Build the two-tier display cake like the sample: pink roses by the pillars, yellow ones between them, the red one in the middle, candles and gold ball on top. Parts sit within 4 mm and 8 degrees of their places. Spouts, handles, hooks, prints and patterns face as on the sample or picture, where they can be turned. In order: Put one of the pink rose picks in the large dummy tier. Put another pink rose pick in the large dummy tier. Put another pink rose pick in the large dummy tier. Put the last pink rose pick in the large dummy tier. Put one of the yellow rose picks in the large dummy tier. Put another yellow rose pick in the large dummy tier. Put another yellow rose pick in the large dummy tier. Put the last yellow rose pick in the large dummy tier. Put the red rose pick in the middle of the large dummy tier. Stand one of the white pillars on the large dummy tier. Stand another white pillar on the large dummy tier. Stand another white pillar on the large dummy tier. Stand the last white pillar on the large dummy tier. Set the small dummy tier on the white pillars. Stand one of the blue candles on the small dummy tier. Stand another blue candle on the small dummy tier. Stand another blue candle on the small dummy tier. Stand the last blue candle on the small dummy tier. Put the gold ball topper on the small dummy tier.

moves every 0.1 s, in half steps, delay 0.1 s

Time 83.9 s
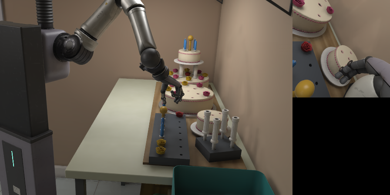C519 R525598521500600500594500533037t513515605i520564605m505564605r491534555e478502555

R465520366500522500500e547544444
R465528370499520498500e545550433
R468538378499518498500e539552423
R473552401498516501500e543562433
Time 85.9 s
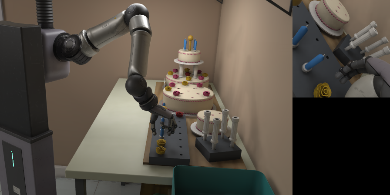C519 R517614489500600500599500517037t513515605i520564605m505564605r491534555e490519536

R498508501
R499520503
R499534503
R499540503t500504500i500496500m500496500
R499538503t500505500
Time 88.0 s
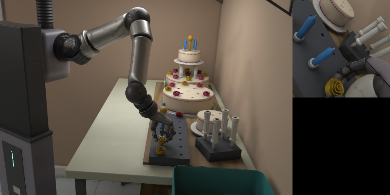C519 R517618489500600500599500517024t513522604i521558605m506558605r492534549e491521534

R517414539500498500500
R533412567500496500500
R546422594500494500500
R556440614500492500500r500501499
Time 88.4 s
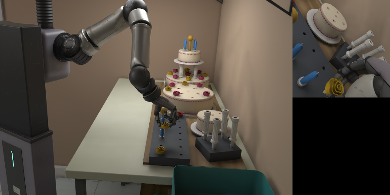C519 R521604498500600500598500518024t513522604i521558605m505558605r491535547e487512546

R561456622500490500500
R564466627500490500500
R565472629500490500500e474488583
R566476631500490500500e477494579
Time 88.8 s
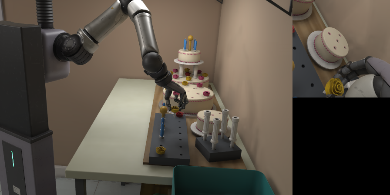C519 R532598518500600500597500524024t513522604i521558605m505558605r491536547e483507560

R565480632500490500500e479502575
R565482632502490499500e482506568
R565484632502490499500
R565486632502490499500
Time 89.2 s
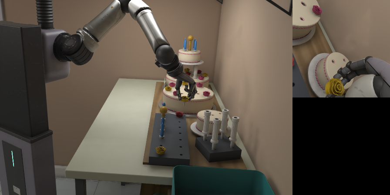C519 R543595539500600500596500529024t513522604i521558605m505558605r491536547e479508572

R566488631500490500500
R566488631500490500500e494528554
R566488631499490498500e498534553
R565490632501492497500e502540551
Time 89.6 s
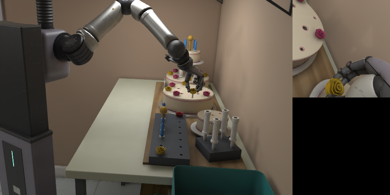C519 R554594560499600499594501534024t513522604i521558605m505558605r491536547e478512581

R565492632502492499500e506546546
R565494632502490499500e512554542
R565496632500490500500e516560537
R565498632500490500500e522568531
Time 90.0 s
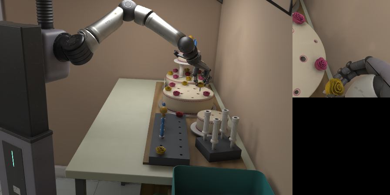C519 R566593582499600500592501539024t513522604i521558605m505558605r491536547e479520588

R565502629502490499500e528576522
R560508621502492499500
R553518606501492497500
R541526583
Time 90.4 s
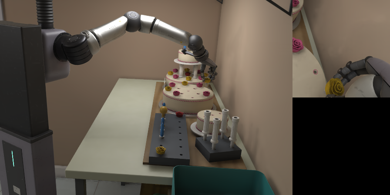C519 R576594602499600499590501544024t513522604i521558605m505558605r491536547e484533591

R525532555
R512528530502498499500
hold
R499506503
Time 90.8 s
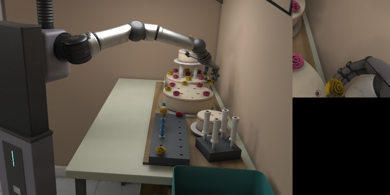C519 R580599609500600500589500545024t513522604i521558605m505558605r491536547e488540590

hold
hold
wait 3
R496496498
R495496496
